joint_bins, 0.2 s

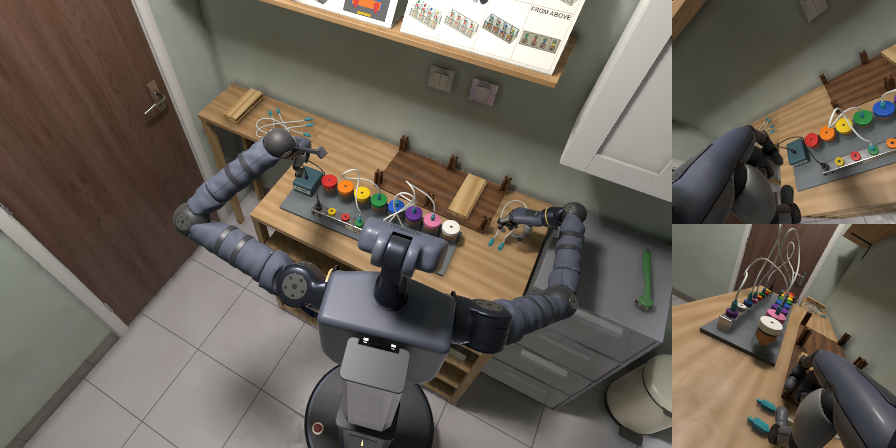R joints 47 44 -27 58 102 -95 -70, 558 -335 937, -13 29 -95, 28 93 24, 11, tips 17 29 106, 18 65 108, 6 43 74, -10 40 66, -22 39 59. L joints 126 76 -83 121 93 -96 45, 420 321 1252, 0 1 -100, -100 0 0, 15, tips 17 -26 106, 17 -68 108, 7 -44 74, -10 -41 66, -21 -39 60. Torso joints 721. Base. Camera -403 -20 2204, 56 17 -81, 26 -97 -3

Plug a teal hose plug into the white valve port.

130 124 126 110 121 134 122 28 128 128 128 128 128 128 128 128 128 128 128 128 128 128 128 128 128 128 128 128 128 128 40 128 128 128 128 128 128 128 128 128 128 128 128 128 128 128 128 128 128 128
